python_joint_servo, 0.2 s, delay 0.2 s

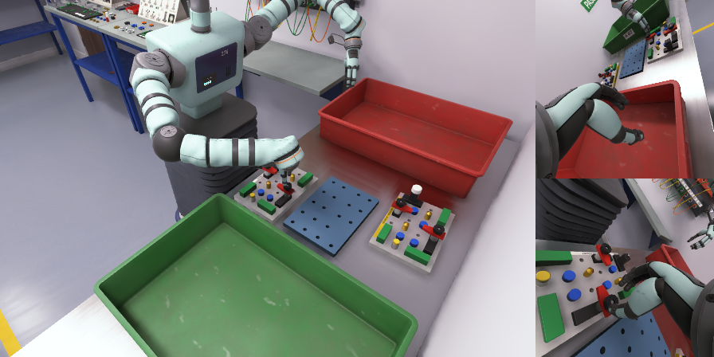R joints 77 46 -66 78 143 -91 -54, 510 -103 104, 0 0 -100, -52 85 0, 35, tips 13 16 105, 20 63 105, 5 63 105. L joints 50 115 -51 116 146 -47 -32, 424 379 218, 0 0 -100, -67 74 0, 50, tips 13 -8 104, 20 -70 105, 5 -71 105. Torso joints 201. Base. Camera 978 -692 783, -50 54 -67, 75 66 -3
right.servo_j([1.343, 0.802, -1.151, 1.355, 2.499, -1.595, -0.943])
right.gripper.move(0.035)
right.move_thumb(0.013, 0.016, 0.105)
right.move_index(0.020, 0.063, 0.105)
right.move_middle(0.005, 0.063, 0.105)
left.servo_j([0.867, 2.013, -0.894, 2.022, 2.550, -0.829, -0.562])
left.gripper.move(0.050)
left.move_thumb(0.013, -0.008, 0.104)
left.move_index(0.020, -0.070, 0.105)
left.move_middle(0.005, -0.071, 0.105)
torso.move(0.201)
base.move(0.000, 0.000, 0.000)

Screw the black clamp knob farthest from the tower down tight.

right.servo_j([1.350, 0.744, -1.158, 1.262, 2.530, -1.686, -1.025])
left.servo_j([0.867, 2.013, -0.895, 2.023, 2.552, -0.828, -0.564])
left.move_index(0.020, -0.071, 0.105)
